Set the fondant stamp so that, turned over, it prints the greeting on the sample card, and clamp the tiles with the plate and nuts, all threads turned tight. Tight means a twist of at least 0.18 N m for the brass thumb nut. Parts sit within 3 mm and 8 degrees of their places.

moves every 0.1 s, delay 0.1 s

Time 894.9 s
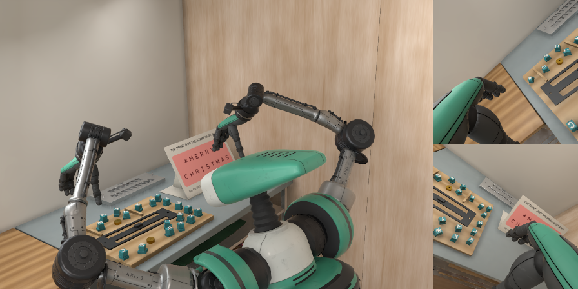C517 R503616613501600500428500570096t515488623i521606624m504606625r487607622l472604602e599602592 L405622545500600500572500430096t515512623i521394624m504394625r487393622l472396602e424623458

hold
R501498499 L501498500
R501495499e501495498 L501494499e499499502
R501490499e503488496 L501489499e499497503
R501485499e504482495 L502485498e500492502
R502482498501500501500e504477494 L502482498500500501500e501487501
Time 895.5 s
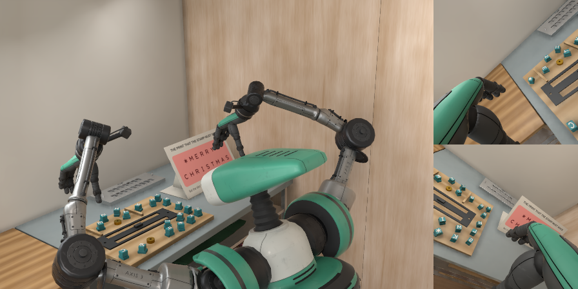C517 R503614612501600500428500570096t515488623i521606624m504606625r487607622l472604602e599600591 L405620545500600500572500430096t515512623i521394624m504394625r487393622l472396602e424622459

R502479498e505473493 L501479499e503483500
R501476499e504470493 L501476499e504479501
R501473500e502468493 L501473499e504478502
R500471500e501468492 L500472500e504477503
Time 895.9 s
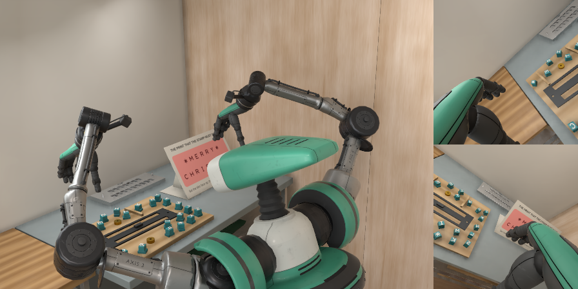C517 R504606612500600501428499570096t515488623i521606624m504606625r487607622l472604602e601589588 L406611544499600501572501430096t515512623i521394624m504394625r487393622l472396602e425616459

R500473500e502469492 L500473500501500500500e505477503
R500477500e502472494 L500477500e505478500
R501478500e502473495 L500478500e505478500
R500479500e503473495 L500479500e505478500
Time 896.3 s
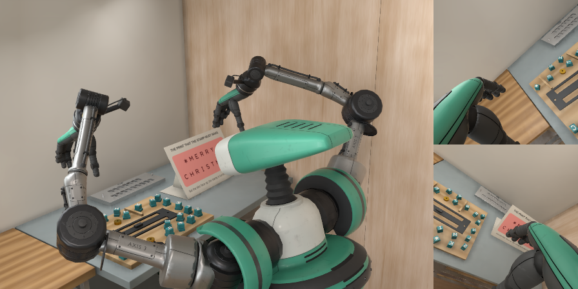C517 R504595612500600501428499570096t515488623i521606624m504606625r487607622l472604602e601577585 L406601544499600501572502430096t515512623i521394624m504394625r487393622l472396602e427606460

R500479500e503473495 L500479500e505478500
R500478500e502473495 L500478500e505478500
R500478500e502474495 L500479500e505478501
R500479500e502474495 L500479500e505479500
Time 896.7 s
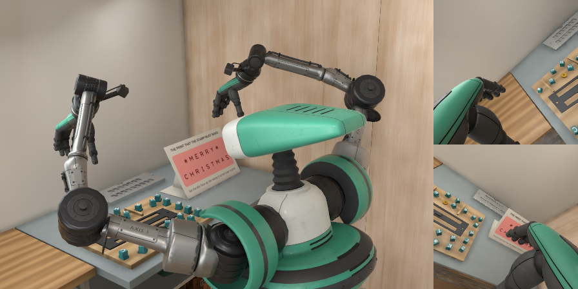C517 R504586612500600501428499570096t515488623i521606624m504606625r487607622l472604602e602566583 L406592544499600501572502430096t515512623i521394624m504394625r487393622l472396602e429597460

R500479500e501474496 L500478500e505478501
R500478500e501474496 L500477500e505478501
R500477500e500474496 L500478500e505478502
R500478500e500475496 L500479500e504479502
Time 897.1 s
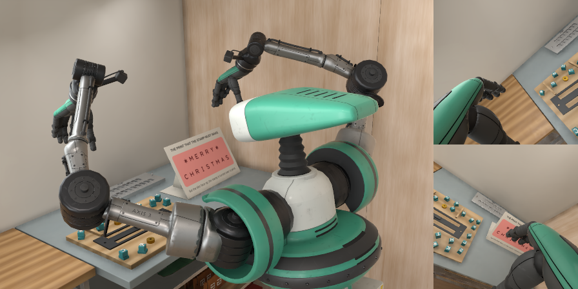C517 R504577612500600501428499570096t515488623i521606624m504606625r487607622l472604602e602555582 L406583544499600501572502430096t515512623i521394624m504394625r487393622l472396602e431588461

R500478500e500475496 L500479500e504479502
R500480500e500476497 L500480500e504479501
R500479500e500476497 L500479500e504478501
R500479501e500476497 L500479500e504479502
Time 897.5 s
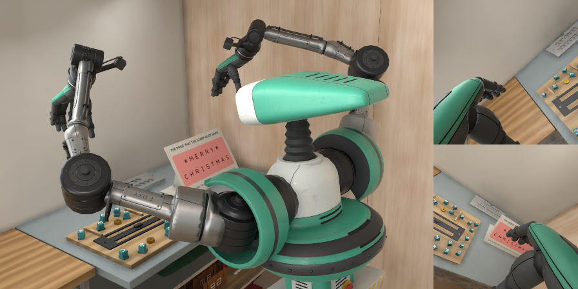C517 R503569612500600501428499570096t515488623i521606624m504606625r487607622l472604602e602545580 L406574544499600501572502430096t515512623i521394624m504394625r487393622l472396602e433580461

R500477501e500476497 L500478500e504479503
R500479501e499476498 L499479500499500500500e504479503
R499478500500500500500e499476498 L499478500e504478503
R499478500e499476498 L500478501e504478503
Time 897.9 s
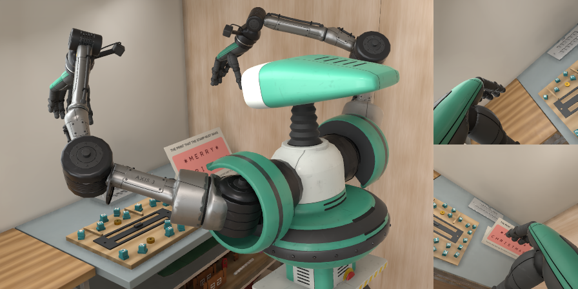C517 R503560612500600501428499570096t515488623i521606624m504606625r487607622l472604602e602536579 L406566544499600501572501430096t515512623i521394624m504394625r487393622l472396602e434572462

R500479500e500476498 L500479501e503480501
R500478500e500476498 L500479500e503480502
R500478500e500476498 L499478500e503480502
R500477500e499476498 L500478500e503479503
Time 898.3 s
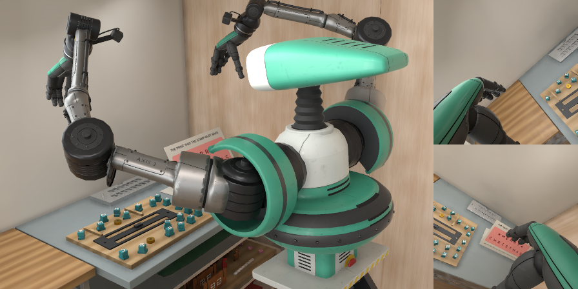C517 R503551612500600501428500570096t515488623i521606624m504606625r487607622l472604602e602526578 L406557545499600500572501430096t515512623i521394624m504394625r487393622l472396602e436563463

R500479501e499477499 L500478500e502480503
R500479501e499477499 L500479500e502481502
R499479501e499478500 L499480501e502481503
R499480500e499478500 L500480501e502481503
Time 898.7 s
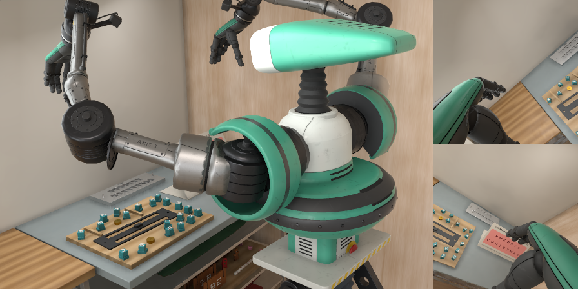C517 R503543612500600501428500570096t515488623i521606624m504606625r487607622l472604602e601517577 L406548545499600500572501430096t515512623i521394624m504394625r487393622l472396602e437555464

R500480500e499478500 L500480500e501482504
R500481500e500478500 L500481500e501483503
R500484500e500479501 L500484500e500485502
R500488500499500500500e500483502 L500488500e500489502
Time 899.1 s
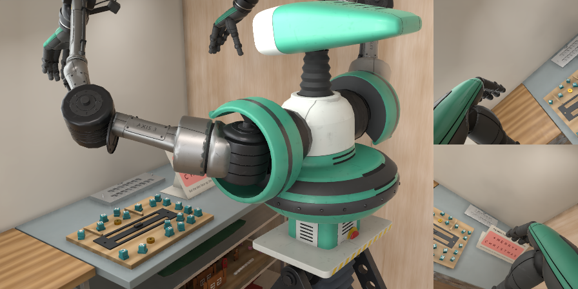C517 R503535612500600501428500570096t515488623i521606624m504606625r487607622l472604602e601508577 L406541545499600500572501430096t515512623i521394624m504394625r487393622l472396602e437548465

R500492501e500489502 L500492500500500499500e500495504
R500496501e499496501 Le500500505
Re499500500
hold
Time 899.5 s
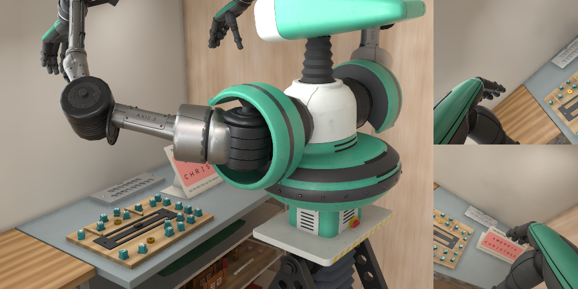C517 R503531613500600500428500570096t515488623i521606624m504606625r487607622l472604602e602503578 L405537545500600500572500430096t515512623i521394624m504394625r487393622l472396602e437545466

L500498500
hold
hold
B500500501
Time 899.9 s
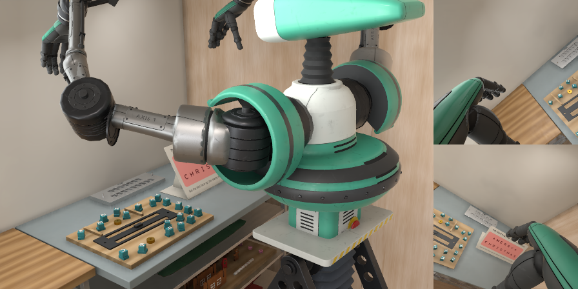C517 R503531613500600500428500570096t515488623i521606624m504606625r487607622l472604602e601503578 L405537545500600500572500430096t515512623i521394624m504394625r487393622l472396602e437546466

B500498505
B500495512
B499491521
B499488529
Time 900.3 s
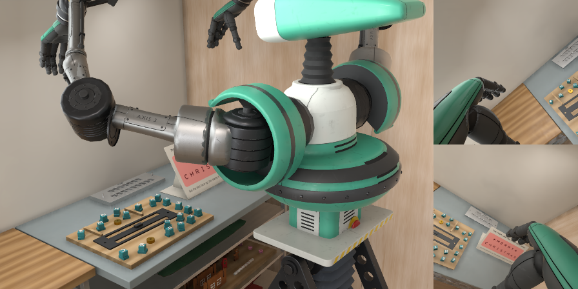C517 R501531612500600500427500569096t515488623i521606624m504606625r487607622l472604602e601503579 L405537543500600500573500431096t515512623i521394624m504394625r487393622l472396602e438546465

B499485537
B500483545
B500480552
B500477559
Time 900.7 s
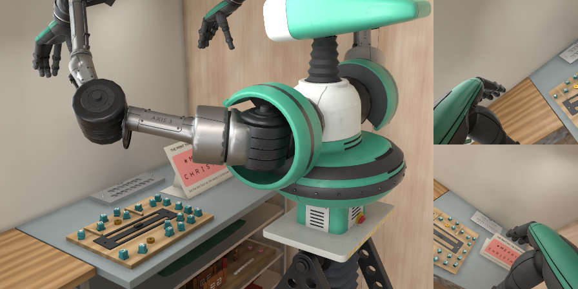C517 R494531611500600500421500561096t515488623i521606624m504606625r487607622l472604602e596503588 L405537533500600500579500439096t515512623i521394624m504394625r487393622l472396602e445546458

B500474565
B500471571
B500469576
B500468580
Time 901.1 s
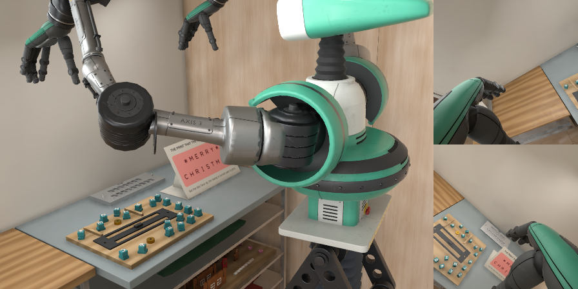C517 R480531607500600500411500546096t515488623i521606624m504606625r487607622l472604602e585503602 L406537514500600501589500454096t515512623i521394624m504394625r487393622l472396602e459546448

B500467584
B500466587
B500465589
B500464590
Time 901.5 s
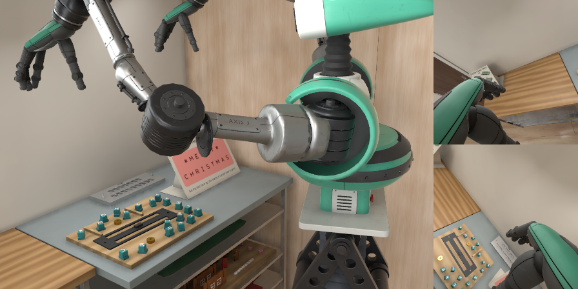C517 R465531598500600500403500525096t515488623i521606624m504606625r487607622l472604602e567503617 L414537491500600500597500475096t515512623i521394624m504394625r487393622l472396602e481546439

B500463591
B501464591
B501464589
B500465587
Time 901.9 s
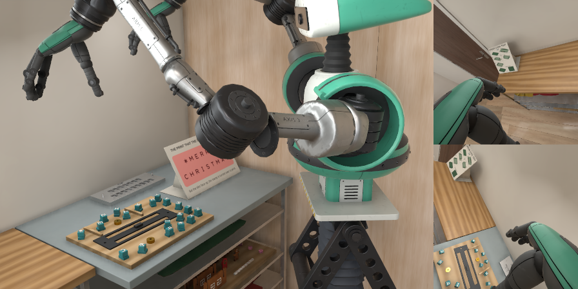C517 R450531584500600500400500500096t515488623i521606624m504606625r487607622l472604602e545503629 L428537468499600500600501500096t515512623i521394624m504394625r487393622l472396602e505546434

B500466585
B500468581
B500470577
B500472572
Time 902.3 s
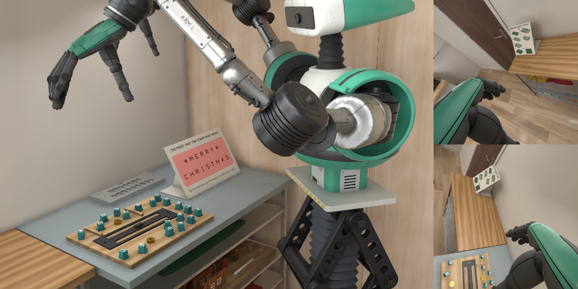C517 R440531569500600500403500476096t515488623i521606624m504606625r487607622l472604602e521503634 L445537450499600500597500524096t515512623i521394624m504394625r487393622l472396602e529546436

B500473567
B500475560
B500479554
B500482547
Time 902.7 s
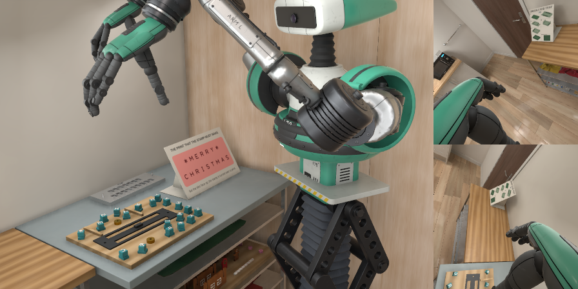C517 R434531555500600500409500458096t515488623i521606624m504606625r487607622l472604602e502503634 L462537440499600500591500542096t515512623i521394624m504394625r487393622l472396602e547546441

B499484539
B499487531
B499491523
B500495515
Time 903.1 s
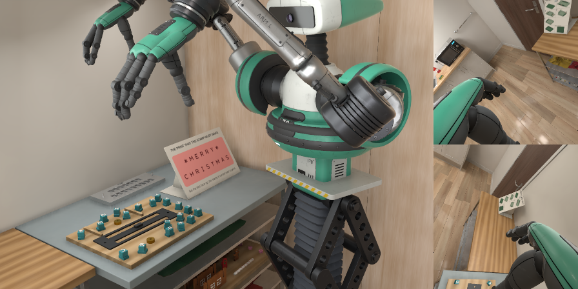C517 R432531546500600500415500448096t515488623i521606624m504606625r487607622l472604602e491503633 L473537435500600500586500552096t515512623i521394624m504394625r487393622l472396602e558546446

hold
hold
hold
hold
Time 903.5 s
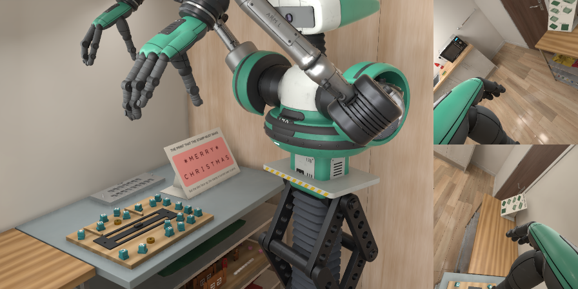C517 R432531544500600500416500446096t515488623i521606624m504606625r487607622l472604602e488503632 L476537434500600500584500554096t515512623i521394624m504394625r487393622l472396602e560546447

hold
hold
Rm500499500
Ri498500500m500485500r500492501l500499501
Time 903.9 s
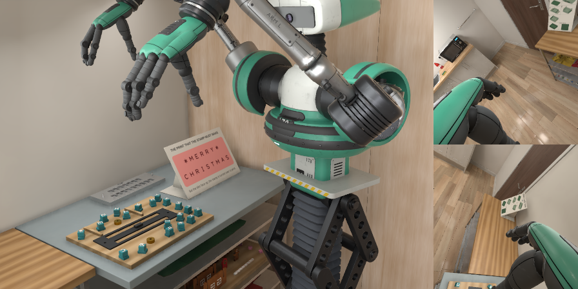C517 R432531544500600500416500446096t515488623i521606624m504606625r487607622l472604602e488503632 L476537433500600500584500554096t515512623i521394624m504394625r487393622l472396602e560546447

Ri496500500m500453485r500462496l502480507
Ri495500500m501446465r502438471l505448498
Rm502460454r502448450l507438471
Ri498500500m502484466r503476452l505461452
